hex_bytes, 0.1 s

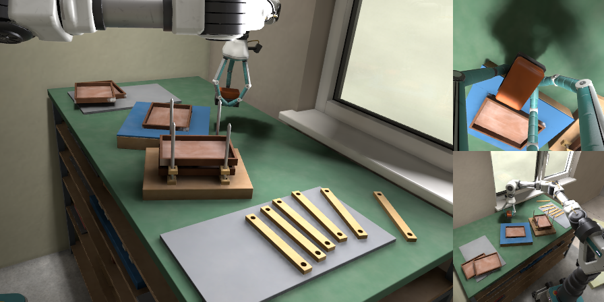R 36 393 1147, -7 100 5, 7 5 -100, 37, tips 0 -41 198, 6 16 194, -6 15 194. Base. Camera 1290, 4 44 90, 100 -8 0

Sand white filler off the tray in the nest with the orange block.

7C97DC8087F67E6727E06800800800800800800800800800800800800
